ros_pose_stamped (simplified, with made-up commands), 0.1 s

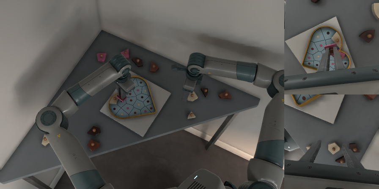R 616 -161 67, 0 0 -100, 88 -48 0, 74. L 644 150 82, -1 1 -100, 84 55 0, 13. Base. Camera 7 197 1374, 43 -10 -90, -17 -98 2
right_pose: {position: {x: 0.6162, y: -0.1611, z: 0.0666}, orientation: {x: -0.860, y: -0.511, z: -0.002, w: 0.001}}
right_gripper: {position: 0.0741}
left_pose: {position: {x: 0.6444, y: 0.1504, z: 0.0821}, orientation: {x: -0.477, y: -0.879, z: -0.002, w: 0.006}}
left_gripper: {position: 0.0130}
base: {forward: 0.0000, left: 0.0000, turn_left: 0.000}

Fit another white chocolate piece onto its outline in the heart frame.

right_pose: {position: {x: 0.6130, y: -0.1908, z: 0.0601}, orientation: {x: -0.863, y: -0.505, z: 0.002, w: 0.000}}
left_pose: {position: {x: 0.6758, y: 0.0909, z: 0.0782}, orientation: {x: -0.584, y: -0.812, z: -0.001, w: 0.002}}
left_gripper: {position: 0.0093}
base: {forward: -0.0001, left: 0.0001, turn_left: 0.000}
